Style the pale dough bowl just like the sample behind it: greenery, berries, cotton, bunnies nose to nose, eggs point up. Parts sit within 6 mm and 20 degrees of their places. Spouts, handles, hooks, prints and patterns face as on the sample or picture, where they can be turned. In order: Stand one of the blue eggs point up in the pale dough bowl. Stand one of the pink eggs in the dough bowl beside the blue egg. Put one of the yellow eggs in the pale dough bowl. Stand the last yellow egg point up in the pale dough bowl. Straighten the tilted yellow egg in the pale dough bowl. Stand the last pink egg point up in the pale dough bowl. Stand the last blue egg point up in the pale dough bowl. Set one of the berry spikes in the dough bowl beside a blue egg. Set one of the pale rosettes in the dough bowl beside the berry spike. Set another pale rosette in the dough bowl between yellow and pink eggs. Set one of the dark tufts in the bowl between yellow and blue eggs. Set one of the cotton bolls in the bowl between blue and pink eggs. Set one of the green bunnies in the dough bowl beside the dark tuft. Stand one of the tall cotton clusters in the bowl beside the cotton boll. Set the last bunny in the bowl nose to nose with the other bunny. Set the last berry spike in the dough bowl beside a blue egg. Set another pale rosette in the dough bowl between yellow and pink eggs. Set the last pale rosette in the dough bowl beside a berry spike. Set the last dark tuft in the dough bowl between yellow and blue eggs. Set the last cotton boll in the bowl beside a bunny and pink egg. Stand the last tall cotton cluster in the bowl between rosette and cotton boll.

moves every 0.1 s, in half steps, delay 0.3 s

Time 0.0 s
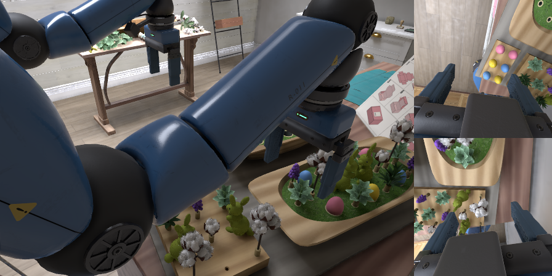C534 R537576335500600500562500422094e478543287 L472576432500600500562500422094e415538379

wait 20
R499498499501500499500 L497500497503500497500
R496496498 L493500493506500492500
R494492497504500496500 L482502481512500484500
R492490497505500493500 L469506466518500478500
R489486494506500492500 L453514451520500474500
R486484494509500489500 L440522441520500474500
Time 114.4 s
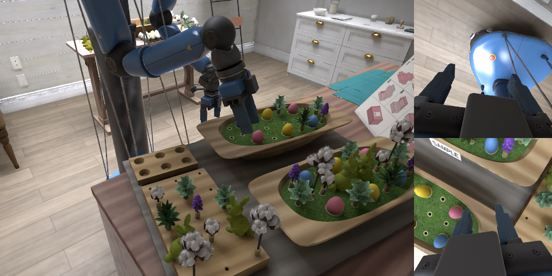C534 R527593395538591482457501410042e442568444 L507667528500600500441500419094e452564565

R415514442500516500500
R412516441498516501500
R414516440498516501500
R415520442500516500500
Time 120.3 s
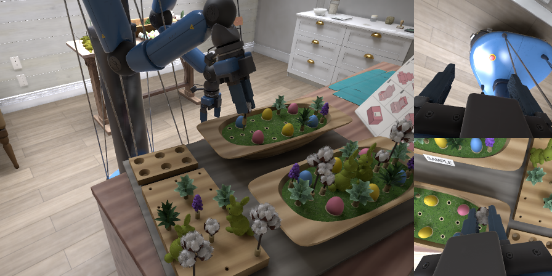C534 R528584404532591472434500425021e442568447 L507667528500600500441500419094e452564565

R581512567502498499500
R581510567502498499500
R581512569
R581514567500496500500
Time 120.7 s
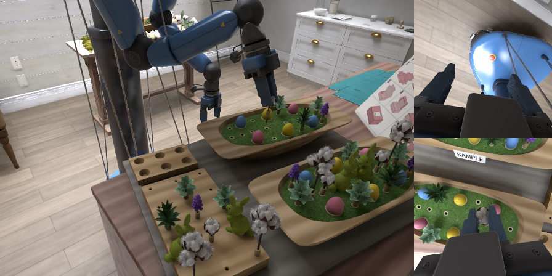C534 R546587419532591472435499424021e453564450 L507667528500600500441500419094e452564565

R578516566
R574518563
R568520555501498497500
R548520538
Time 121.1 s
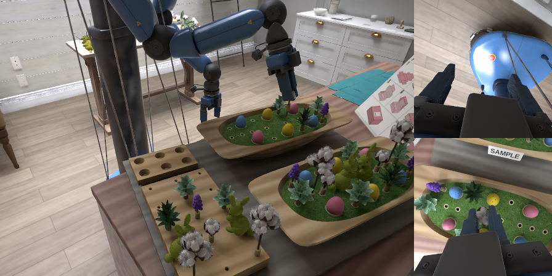C534 R564590434532591473436499423021e467558454 L507667528500600500441500419094e452564565

R526518521
R508510507
R501502502
hold
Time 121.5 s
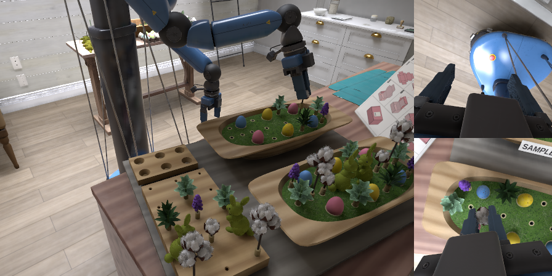C534 R577595445533591473437500422021e478550459 L507668528500600500441500419094e452564565

hold
R500508500
R500516500
R497520499
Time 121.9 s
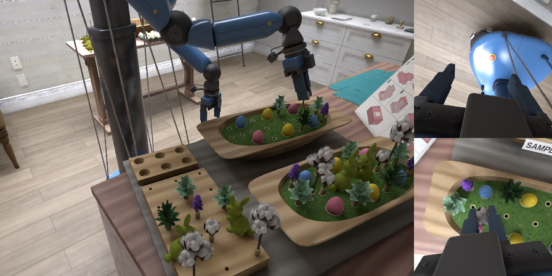C534 R578596446533591473437500422021e479549459 L507667528500600500441500419094e452564565

R497524499
R499528498
R500526500
R500520500
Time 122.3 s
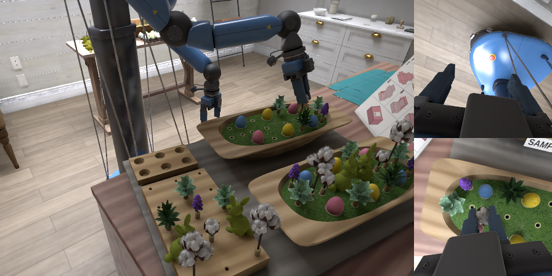C534 R577599446533591473437500422021e478550459 L507668528500600500441500419094e452564565

R500514500500500500522
R500506500
hold
hold
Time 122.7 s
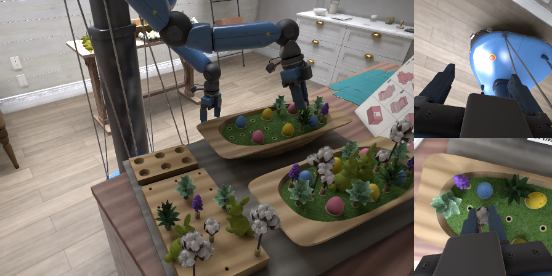C534 R577605446533591473437500422021e478550459 L507668528500600500441500419094e452564565

hold
hold
hold
hold
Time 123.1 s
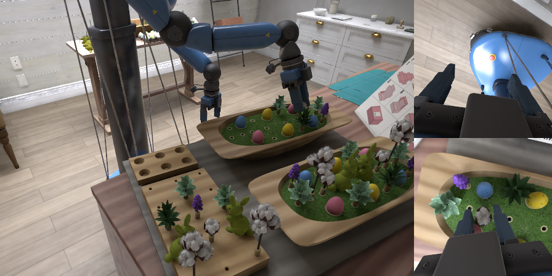C534 R578605446533591473437500422043e478550459 L507667528500600500441500419094e452564565

R498500501
R498494501
R500480500
R498464496
